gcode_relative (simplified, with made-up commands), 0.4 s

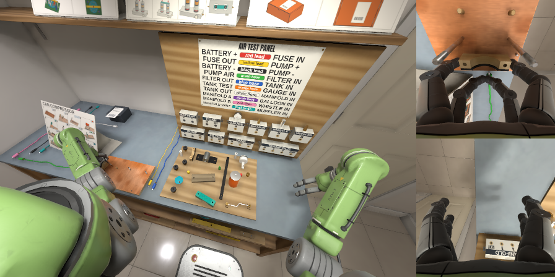R 447 -368 149, 11 -5 -99, -8 99 -6, 126, tips 18 -74 147, 18 74 147, -18 74 147, -18 -74 147. L 376 712 50, 0 14 -99, -100 3 0, 81, tips 18 47 147, 18 -50 147, -18 -6 146, -18 5 147. Base. Camera 110 20 750, 65 15 -74, 23 -97 0

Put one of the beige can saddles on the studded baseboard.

T2 G91 G1 X-0.1 Y-0.3 Z-7.0 A0.0 B0.0 C0.0 S65.8
